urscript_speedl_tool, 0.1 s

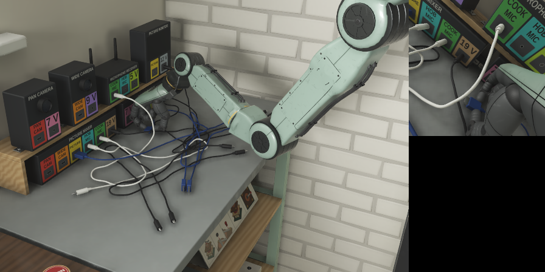R -153 707 1394, 0 100 1, -93 0 37, 7, tips 22 37 128, 24 73 131, 8 53 80, -13 51 71. Base. Camera 707, 1 46 89, 100 -2 0

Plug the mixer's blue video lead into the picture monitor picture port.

speedl(in_tool([-0.007, -0.002, 0.008, 0.00, 0.01, 0.33]), a=5)
rq_move(246)
set_thumb([0.000, 0.000, 0.000])
set_index([0.000, 0.000, 0.000])
set_middle([0.000, 0.000, 0.000])
set_ring([0.000, 0.000, 0.000])
set_base([0.000, 0.000, 0.00])
